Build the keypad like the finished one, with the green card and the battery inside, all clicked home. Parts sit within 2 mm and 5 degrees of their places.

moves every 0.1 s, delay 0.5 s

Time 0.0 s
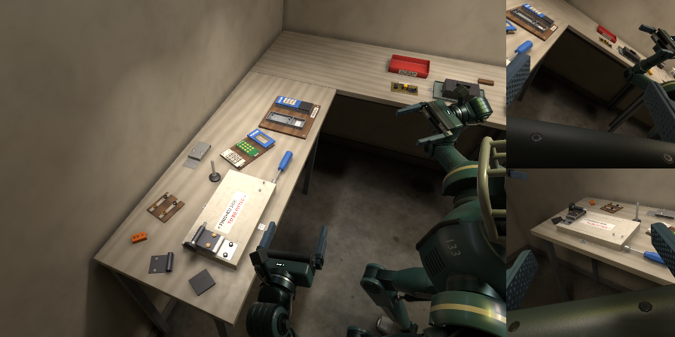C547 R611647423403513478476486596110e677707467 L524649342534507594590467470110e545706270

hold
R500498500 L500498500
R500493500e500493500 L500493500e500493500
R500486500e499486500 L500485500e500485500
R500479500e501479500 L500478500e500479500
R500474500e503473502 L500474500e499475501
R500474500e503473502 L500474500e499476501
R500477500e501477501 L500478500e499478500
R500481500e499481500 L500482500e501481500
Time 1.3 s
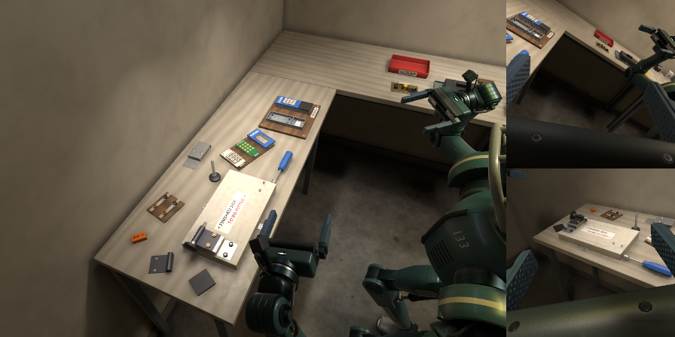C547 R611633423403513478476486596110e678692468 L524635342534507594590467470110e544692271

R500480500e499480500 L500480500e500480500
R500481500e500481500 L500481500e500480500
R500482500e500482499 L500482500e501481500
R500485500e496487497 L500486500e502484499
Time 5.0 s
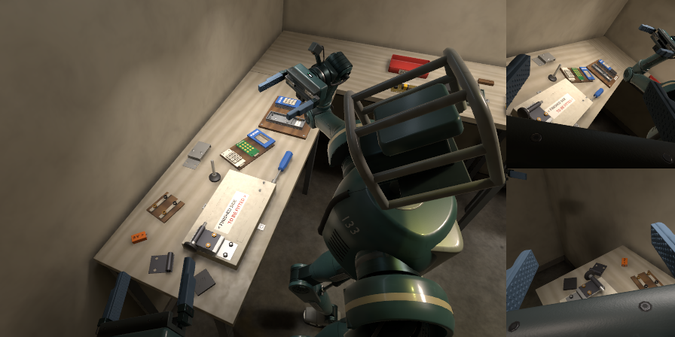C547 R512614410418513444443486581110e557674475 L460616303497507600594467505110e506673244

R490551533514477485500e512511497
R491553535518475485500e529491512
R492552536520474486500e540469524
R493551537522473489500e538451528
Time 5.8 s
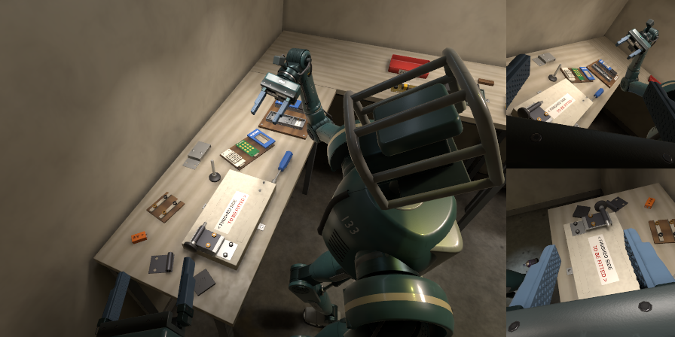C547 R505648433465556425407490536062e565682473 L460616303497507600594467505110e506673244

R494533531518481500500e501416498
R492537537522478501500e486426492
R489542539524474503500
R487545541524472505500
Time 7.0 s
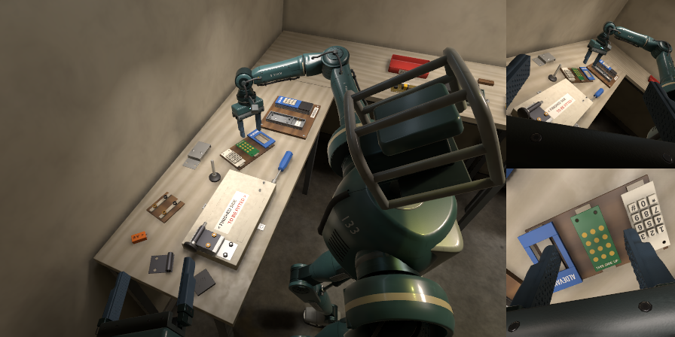C547 R493697476506599491421499438062e563625478 L460616303497507600594467505110e506673244

hold
hold
R500500499
R499503496499501500500
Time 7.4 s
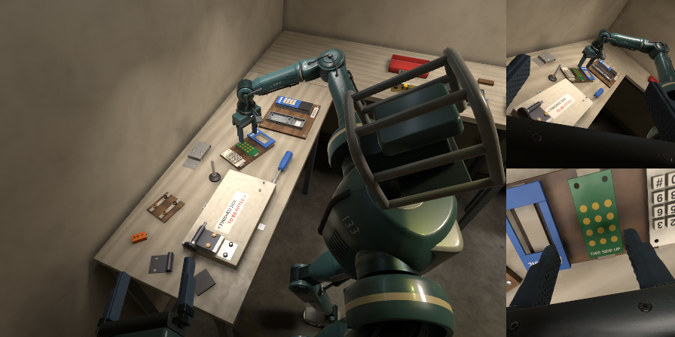C547 R491707481500600500429500430062e562628479 L460616303497507600594467505110e506673244

R498507494
R498514493
R498520493500501500500
R499521496
R500518498
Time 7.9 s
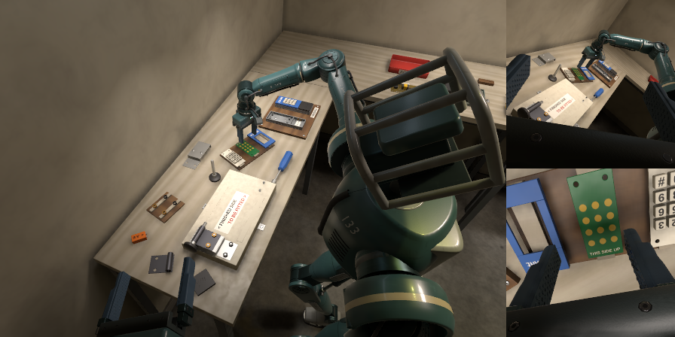C547 R491707481500600500429500430062e562628479 L460616303497507600594467505110e506673244

R500512500
R500507500
R500503500
hold
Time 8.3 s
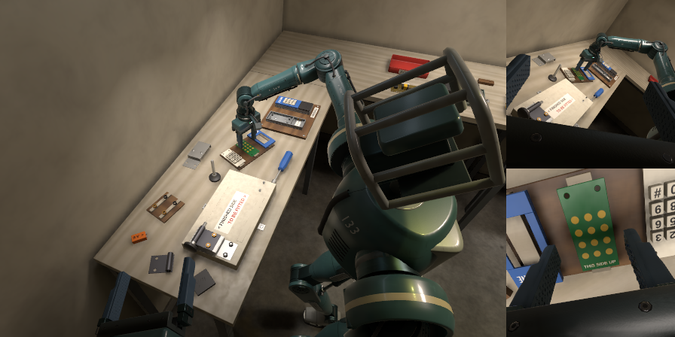C547 R490714478500600500428500431062e558628478 L460616303497507600594467505110e506673244

hold
R500500500500500500481
hold
hold
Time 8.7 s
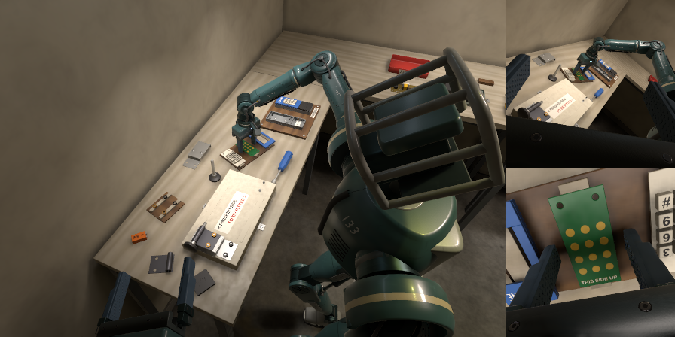C547 R490718478500600499428500431062e557629478 L460616303497507600594467505110e506673244

hold
R500500500500500500496
hold
hold
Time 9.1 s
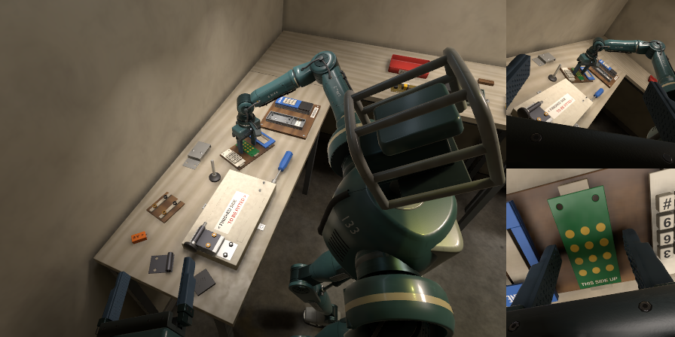C547 R490718478500600499428500431047e557629478 L460616303497507600594467505110e506673244

R500493500
R500487501500502500500
R502483503500510500500
R505482505500520499500
R507484509500528500500
R510487513500534500500
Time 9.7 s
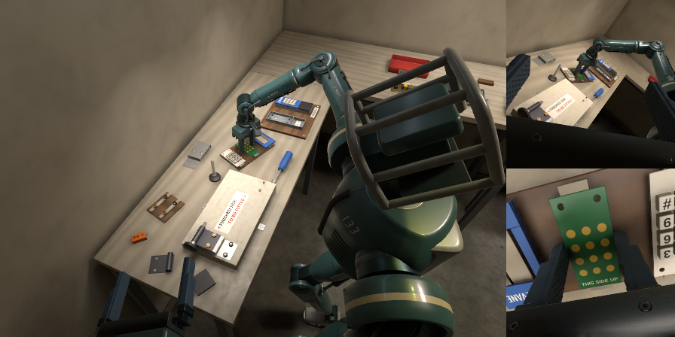C547 R490718478500600499428500431045e557629478 L460616303497507600594467505110e506673244

R513490516500536500500
R515492518500536500500e519510504
R515494519500536500500e519512504
R516495520500536499500e516506502
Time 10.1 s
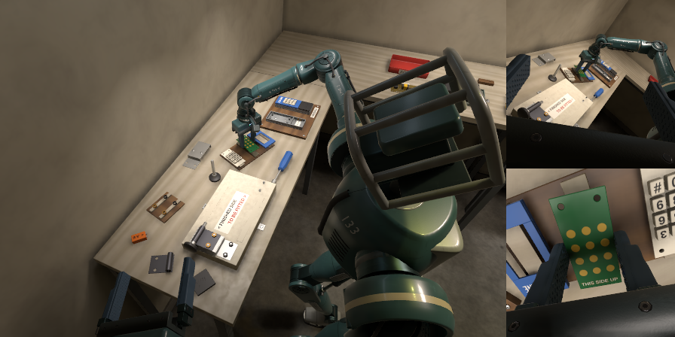C547 R491711479500600499416500446045e562628479 L460616303497507600594467505110e506673244

R517496521501536499500
R518496522501536499500
R518496523501535500500
R518497524501535500500
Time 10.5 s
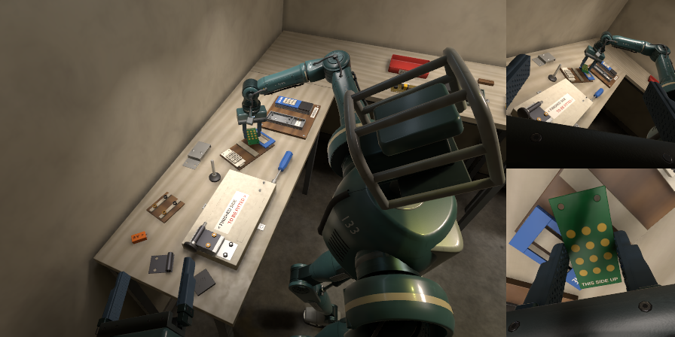C547 R497707486499600499400499495045e570631480 L460616303497507600594467505110e506673244

R518499524501536500500
R519499524500536500500
R520500524500536500500
R519501524501535499500
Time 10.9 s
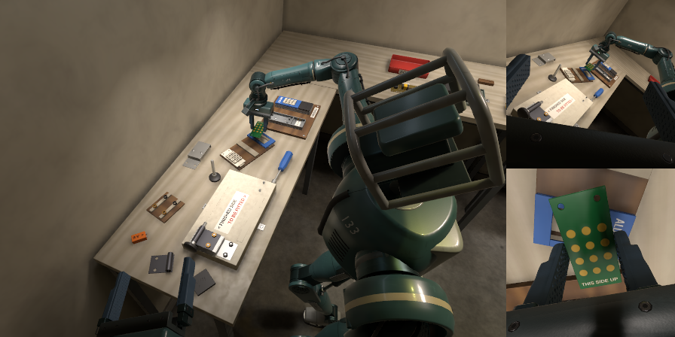C547 R504705496500600499411500546045e575629480 L460616303497507600594467505110e506673244

R519502524501535499500
R518503523501535500500
R518504522501535500500
R517505521500533500500
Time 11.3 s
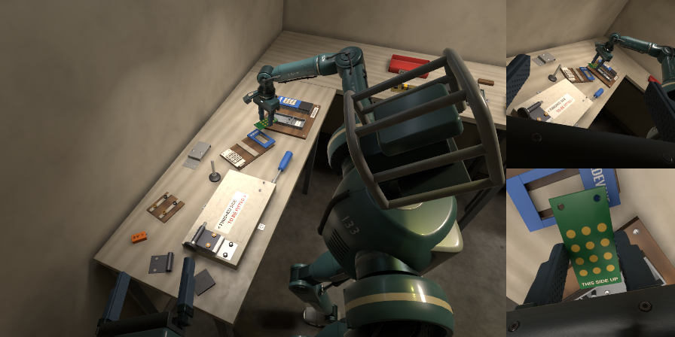C547 R512704506500600499447500585045e577624478 L460616303497507600594467505110e506673244

R514505518500529500500
R511506514501523500500
R508506509501515499500
R505506506500508499500
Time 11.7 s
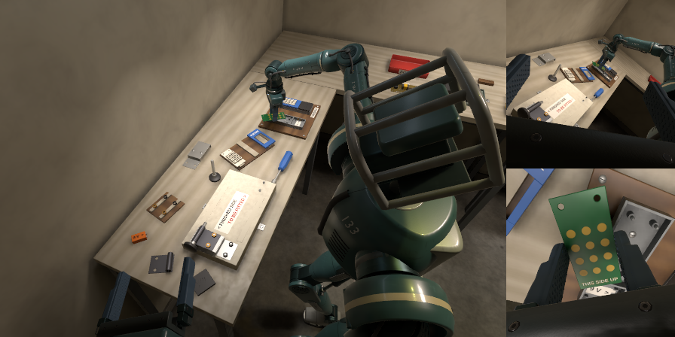C547 R521706517500600500502500600045e578622478 L460616303497507600594467505110e506673244

R502503503500503500500
hold
hold
R500500499500500500500
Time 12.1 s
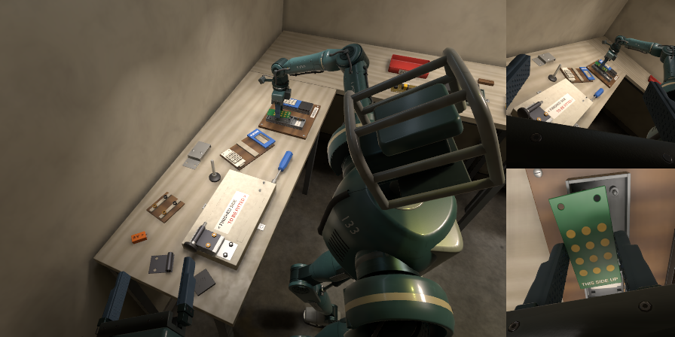C547 R525708523500600500535500594045e577623478 L460616303497507600594467505110e506673244

hold
hold
R499502501
R499504501499500501500
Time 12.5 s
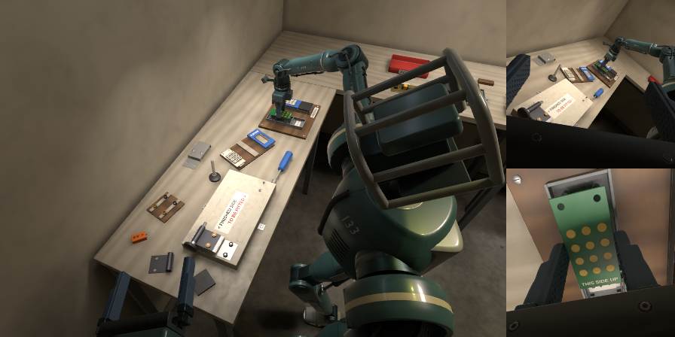C547 R526709524500600500539500592045e577624478 L460616303497507600594467505110e506673244

R499508501499501501500
R499509501
R500509500
R500507500
R500505500
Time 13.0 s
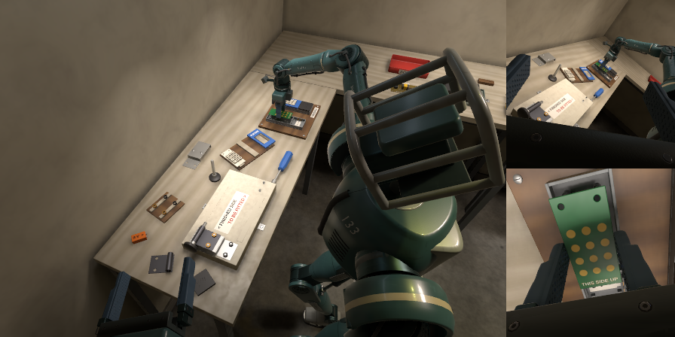C547 R526710524500600500539500592045e577625479 L460616303497507600594467505110e506673244

R500503500
R500502500
hold
hold
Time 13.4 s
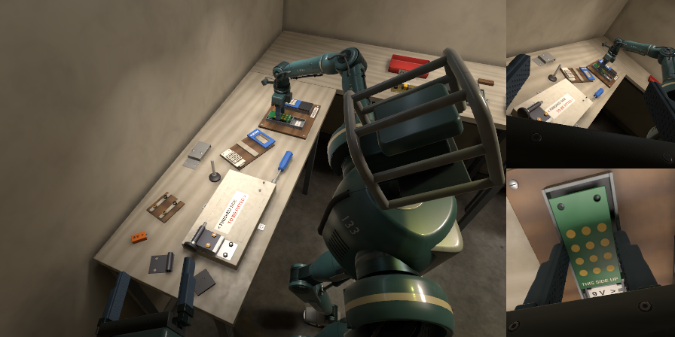C547 R526713524499600499540501592045e577627479 L460616303497507600594467505110e506673244

R500500500500500500511
hold
hold
hold
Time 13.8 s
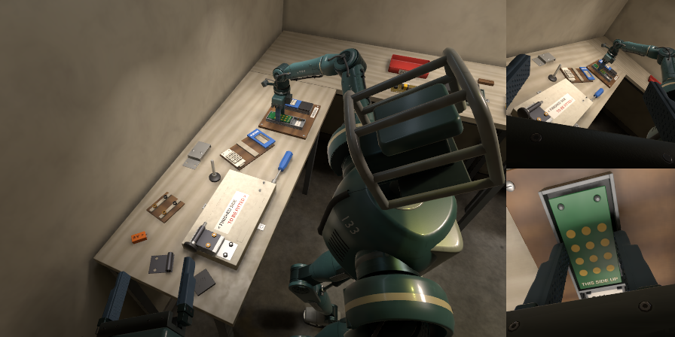C547 R526714524499600499540501592045e577628480 L460616303497507600594467505110e506673244

hold
hold
hold
hold
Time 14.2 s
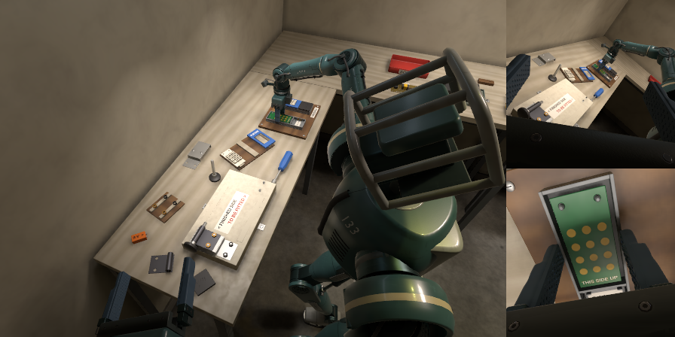C547 R526714524499600499540501592056e577628480 L460616303497507600594467505110e506673244

R501500500
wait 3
R500494500
R499486499500499500500
R492478491500491500500
R484476481499482500517
R474480469499476500500
R467486459500474500500
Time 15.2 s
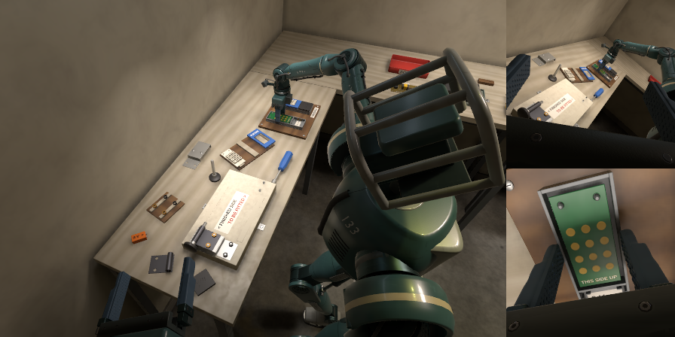C547 R526714524499600499540501592056e577627479 L460616303497507600594467505110e506673244

R464491454500474500500
R462494453500475501500e487499500
R462498453499476501500e482502501
R462499453500476500500e477502500
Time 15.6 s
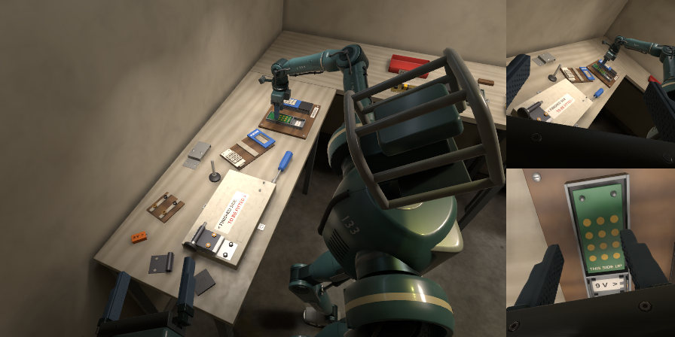C547 R522705519500600499524501597064e577622478 L460616303497507600594467505110e506673244

R462501453500477500500e471499498
R461501453500477501500e465493493
R462503454499478501500
R463505456499478501500
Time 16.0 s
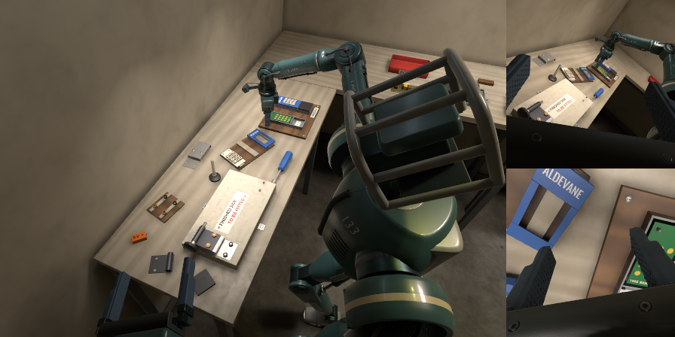C547 R506702499500600499486501599073e572621478 L460616303497507600594467505110e506673244

R469507462500481501500
R475508470500484501500
R483507480499490501500
R490506489499495501500
